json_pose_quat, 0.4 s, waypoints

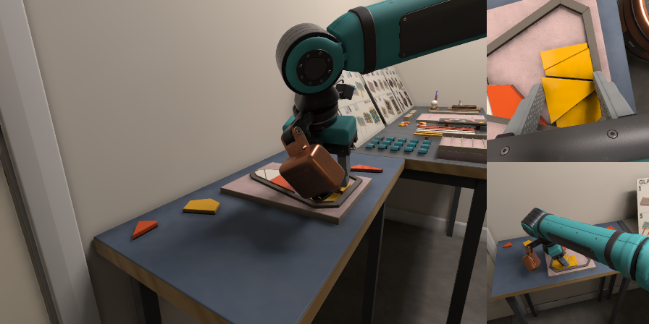R 529 413 48, 10 -38 -92, -96 -27 0, 60. Camera 229 828 229, 77 -57 -29, -61 -79 -4
{"arm": {"position": [0.529, 0.413, 0.048], "rotation": [0.123, 0.781, -0.591, 0.160], "gripper": 0.060}}

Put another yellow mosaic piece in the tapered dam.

{"arm": {"position": [0.529, 0.413, 0.044], "rotation": [0.118, 0.784, -0.589, 0.157], "gripper": 0.050}}
